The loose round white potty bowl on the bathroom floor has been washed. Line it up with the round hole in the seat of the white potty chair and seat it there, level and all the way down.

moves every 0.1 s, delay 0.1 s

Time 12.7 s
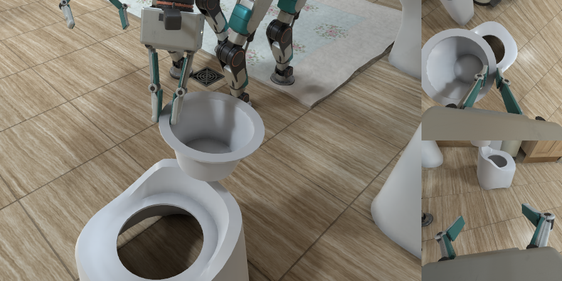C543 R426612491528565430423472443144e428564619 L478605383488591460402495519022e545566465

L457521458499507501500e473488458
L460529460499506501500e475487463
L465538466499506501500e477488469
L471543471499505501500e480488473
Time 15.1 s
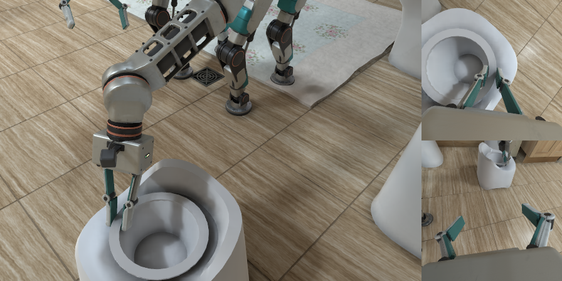C543 R426612491528565430423472443144e428564619 L457654363487591461405499530022e517554441

hold
hold
hold
hold
L501502501500500499520
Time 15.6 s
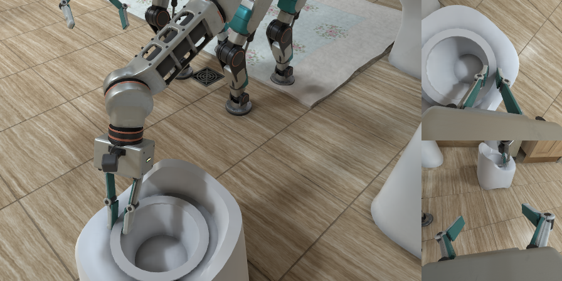C543 R426613491528565430423472443144e428564619 L457656363487591461405499530022e515553441

hold
hold
hold
L500503501500500500500
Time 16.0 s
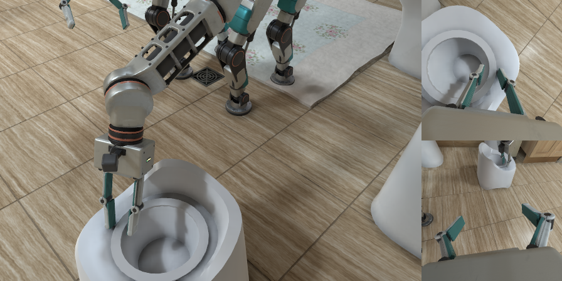C543 R426613491528565430423472443144e428564619 L457656362487591460405500530041e515553441

hold
L500497502
L501487504
L502473508500500500508
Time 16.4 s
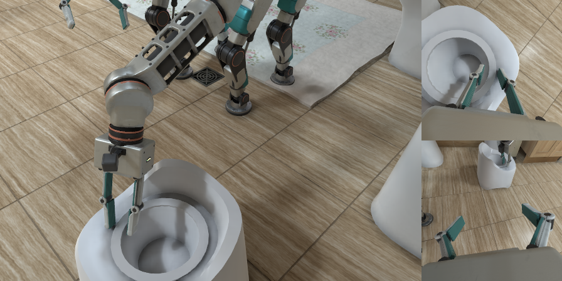C543 R426613491528565430423472443144e428564619 L457655363487591461405500530042e517554441

L503459510500500500500e530516518
L506452515500500500528
L507447519
L508445521500500499535
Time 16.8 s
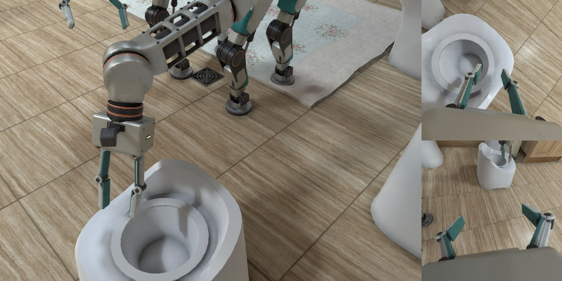C543 R426612491528565430423472443144e428564619 L458640368487591460405499530070e528559448

L508446523
L508452522500500499527
L507459520
L505470515e504505514
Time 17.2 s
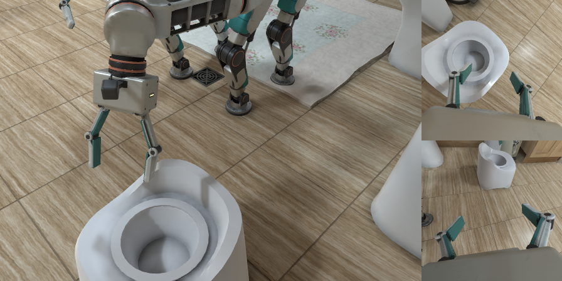C543 R426612491528565430423472443144e428564619 L461623375487591460405500531110e534563454

Le500503509
L501493504
hold
hold
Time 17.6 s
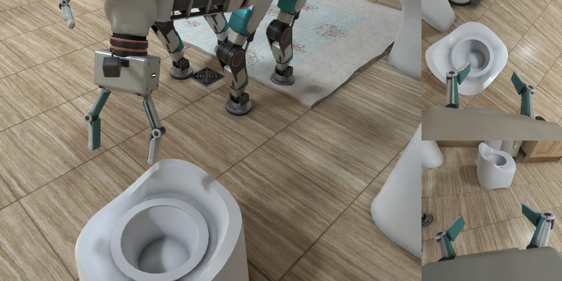C543 R426613491528565430423472443144e428564619 L461619377487591460405500530110e534564457

hold
hold
hold
hold
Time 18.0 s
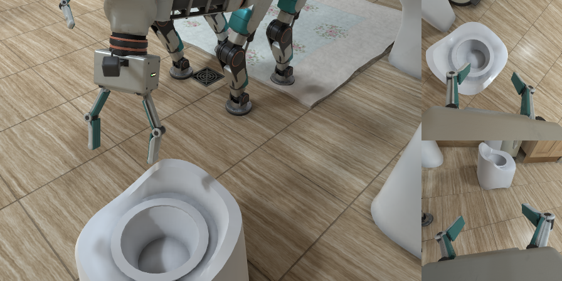C543 R426612491528565430423472443144e428564619 L461619377487591460405500530110e534563457

hold
hold
hold
hold
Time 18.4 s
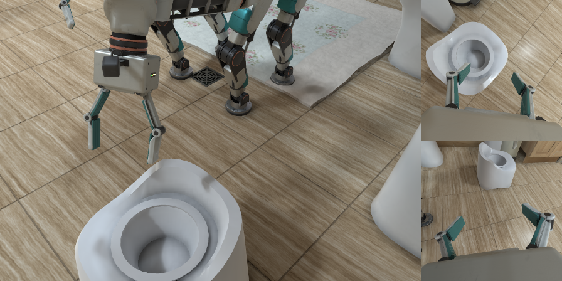C543 R426612491528565430423472443144e428564619 L461619377488591460405500530110e534563457

done
